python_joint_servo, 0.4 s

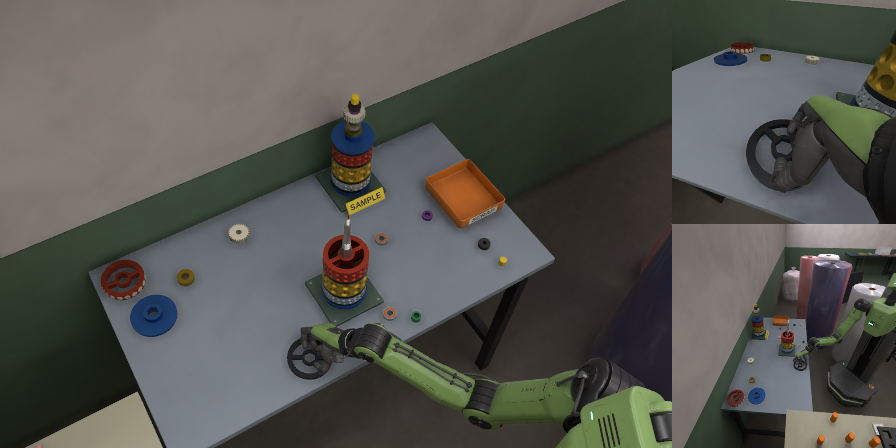R joints 26 4 84 -66 47, 670 -179 5, 29 38 -88, 79 -61 0, 26, tips 16 18 107, 16 75 108, 6 43 74, -10 40 66. Torso joints 564. Base. Camera 350 484 1590, 21 -54 -81, -92 -39 2
arm.servo_j([0.461, 0.072, 1.474, -1.148, 0.827])
arm.gripper.move(0.026)
arm.move_thumb(0.016, 0.018, 0.107)
arm.move_index(0.016, 0.075, 0.108)
arm.move_middle(0.006, 0.043, 0.074)
arm.move_ring(-0.010, 0.040, 0.066)
torso.move(0.564)
base.move(0.000, 0.000, 0.000)

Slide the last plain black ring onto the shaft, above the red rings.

arm.servo_j([0.462, 0.073, 1.473, -1.148, 0.828])
arm.gripper.move(0.004)
arm.move_thumb(0.017, 0.030, 0.107)
arm.move_index(0.017, 0.062, 0.108)
arm.move_middle(0.007, 0.043, 0.074)
